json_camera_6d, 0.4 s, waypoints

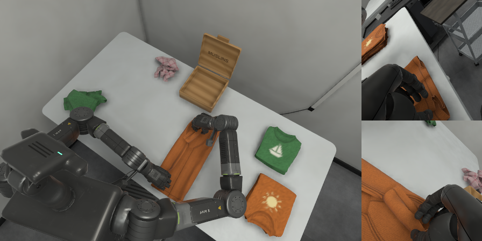R 92 50 1099, 1 40 92, -83 -50 23, 17, tips 15 30 125, 21 61 125, 4 62 125, -13 62 121, -27 63 110. L -99 286 1008, 1 40 91, -84 -49 23, 20, tips 15 -29 124, 21 -63 125, 4 -65 126, -12 -63 122, -28 -65 110. Base. Camera 1072, -1 -41 -91
{"right": {"position": [0.092, 0.050, 1.099], "rotation": [-0.553, 0.765, -0.331, -0.833, -0.503, 0.229], "gripper": 0.017, "thumb": [0.015, 0.030, 0.125], "index": [0.021, 0.061, 0.125], "middle": [0.004, 0.062, 0.125], "ring": [-0.013, 0.062, 0.121], "little": [-0.027, 0.063, 0.110]}, "left": {"position": [-0.099, 0.286, 1.008], "rotation": [-0.540, 0.773, -0.334, -0.842, -0.490, 0.227], "gripper": 0.020, "thumb": [0.015, -0.029, 0.124], "index": [0.021, -0.063, 0.125], "middle": [0.004, -0.065, 0.126], "ring": [-0.012, -0.063, 0.122], "little": [-0.028, -0.065, 0.110]}, "base": [0.000, 0.000, 0.000]}

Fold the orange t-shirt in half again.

{"right": {"position": [0.105, 0.050, 1.080], "rotation": [-0.553, 0.765, -0.332, -0.833, -0.503, 0.230], "gripper": 0.030, "thumb": [0.015, 0.024, 0.124], "index": [0.021, 0.070, 0.126], "middle": [0.004, 0.070, 0.125], "ring": [-0.013, 0.071, 0.121], "little": [-0.028, 0.073, 0.110]}, "left": {"position": [-0.088, 0.285, 0.989], "rotation": [-0.540, 0.773, -0.334, -0.842, -0.490, 0.227], "gripper": 0.032, "thumb": [0.015, -0.023, 0.124], "index": [0.021, -0.070, 0.125], "middle": [0.004, -0.071, 0.125], "ring": [-0.012, -0.071, 0.122], "little": [-0.028, -0.073, 0.110]}, "base": [0.000, 0.000, 0.000]}
